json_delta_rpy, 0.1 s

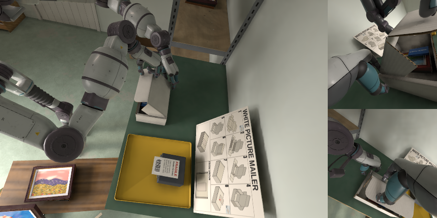R 702 125 1041, -1 0 -100, 100 2 -1, 30, tips 21 23 153, 22 93 155, 9 54 93. L 817 186 915, 18 -21 -96, -64 72 -27, 31, tips 21 -23 153, 22 -93 155, 9 -54 93. Base. Camera 776 -448 1692, 3 51 -86, 98 14 12

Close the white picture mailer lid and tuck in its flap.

{"right": {"position": {"x": -0.5, "y": -0.1, "z": -3.2}, "rotation": {"roll": 0.1, "pitch": -3.6, "yaw": 0.1}, "grip": 0.25}}
